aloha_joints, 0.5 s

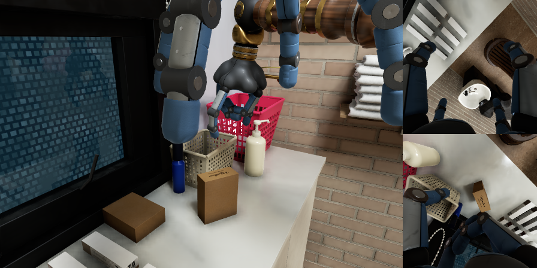R joints -50 100 86 78 85 88 70, 826 -90 1340, 15 -1 -99, 15 99 1, 122, tips 0 -75 179, -26 0 110, 0 67 179, 14 0 140. L joints 58 114 -70 101 -62 104 -40, 615 287 1518, 0 0 -100, 0 -100 0, 195, tips 0 110 179, 110 0 179, 0 -110 179, -110 0 179. Torso joints 517. Camera 522 516 1561, 52 -78 -34, -83 -55 0
[1.021, 1.985, -1.217, 1.760, -1.086, 1.809, -0.697, 1.00, 0.000, 0.110, 0.179, 0.110, 0.000, 0.179, 0.000, -0.110, 0.179, -0.110, 0.000, 0.179, -0.871, 1.744, 1.505, 1.354, 1.483, 1.529, 1.227, 0.62, 0.000, -0.075, 0.179, -0.026, 0.000, 0.110, 0.000, 0.067, 0.179, 0.014, 0.000, 0.140, 0.517]

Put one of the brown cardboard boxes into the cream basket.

[1.019, 1.985, -1.217, 1.760, -1.087, 1.809, -0.697, 1.00, 0.000, 0.110, 0.179, 0.110, 0.000, 0.179, 0.000, -0.110, 0.179, -0.110, 0.000, 0.179, -0.987, 1.636, 1.495, 1.385, 1.514, 1.410, 1.592, 0.63, 0.000, -0.075, 0.179, -0.026, 0.000, 0.114, 0.000, 0.067, 0.180, 0.018, 0.000, 0.133, 0.517]
